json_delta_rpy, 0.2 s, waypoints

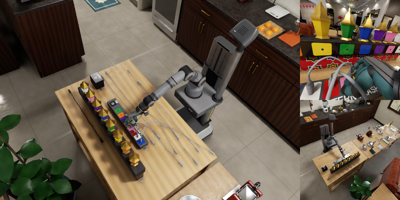R 702 50 64, 39 44 -81, 78 -62 5, 12, tips 14 22 91, 14 56 92, 6 36 63. Base. Camera 1118 746 1444, -38 -47 -80, -82 57 5

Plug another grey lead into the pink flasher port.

{"arm": {"position": {"x": 0.3, "y": -1.9, "z": 3.4}, "rotation": {"roll": -7.6, "pitch": 5.6, "yaw": 5.1}, "grip": 0.15, "thumb": {"thumb_x": -0.3, "thumb_y": -0.5, "thumb_z": 0.1}, "index": {"index_x": 0.0, "index_y": 0.0, "index_z": 0.1}, "middle": {"middle_x": 0.0, "middle_y": 0.8, "middle_z": -0.8}}, "base": {"forward": 0.3, "left": 0.0, "turn_left": 0.0}}
